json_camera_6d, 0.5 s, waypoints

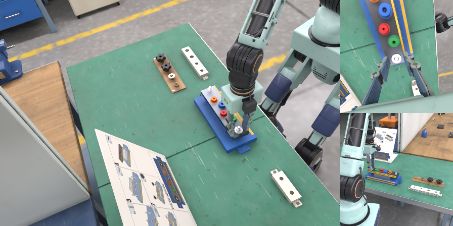R 214 43 901, 13 61 78, 92 -38 14, 40. Camera 841, -13 -61 -78
{"arm": {"position": [0.214, 0.043, 0.901], "rotation": [-0.379, -0.696, 0.610, 0.916, -0.377, 0.139], "gripper": 0.040}}

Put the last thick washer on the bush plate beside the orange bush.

{"arm": {"position": [0.213, 0.038, 0.895], "rotation": [-0.380, -0.696, 0.609, 0.915, -0.378, 0.139], "gripper": 0.046}}
